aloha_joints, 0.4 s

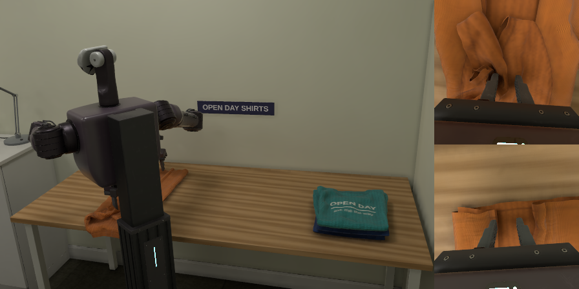R joints 49 58 -59 76 -71 -34 -29, 529 -452 33, 17 -24 -96, -81 -58 0, 35. L joints 82 -8 -114 104 -69 -14 -31, 251 -76 32, 1 0 -100, -79 -61 0, 30. Torso joints 726. Base. Camera -1416 657 938, 74 -58 -33, -63 -78 -5
[1.432, -0.133, -1.993, 1.822, -1.210, -0.245, -0.539, 0.28, 0.852, 1.019, -1.026, 1.325, -1.237, -0.585, -0.510, 0.32, 0.726, 0.000, 0.000, 0.000]

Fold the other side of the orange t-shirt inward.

[1.414, -0.198, -1.980, 1.813, -1.238, -0.252, -0.477, 0.28, 0.839, 1.085, -1.007, 1.399, -1.266, -0.564, -0.484, 0.32, 0.726, 0.000, 0.000, 0.000]
